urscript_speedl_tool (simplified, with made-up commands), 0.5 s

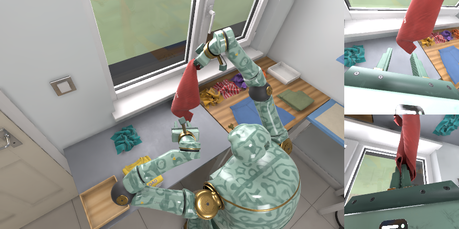R 131 532 716, -37 83 43, -53 19 -82, 3. L 80 705 492, -6 47 88, 100 0 7, 46. Base. Camera 1049, 4 79 61, 100 -5 0

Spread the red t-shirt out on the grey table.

right: speedl(in_tool([-0.003, 0.000, 0.004, 0.00, 0.00, 0.55]), a=5)
right: rq_move(254)
left: speedl(in_tool([0.000, 0.000, 0.000, 0.00, 0.00, 0.00]), a=5)
left: rq_move(148)
set_base([0.000, 0.000, 0.000])
